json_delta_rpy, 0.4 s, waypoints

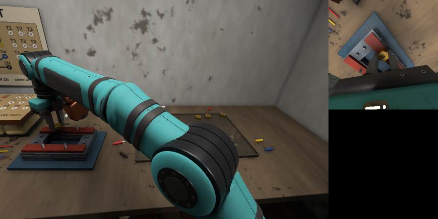R 538 837 76, 0 0 -100, 95 -30 0, 27. Camera 53 405 465, 87 6 -48, 11 -99 7

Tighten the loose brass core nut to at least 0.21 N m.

{"arm": {"position": {"x": -0.4, "y": 1.3, "z": 0.3}, "rotation": {"roll": 0.0, "pitch": 0.0, "yaw": 0.1}, "grip": 0.36}}
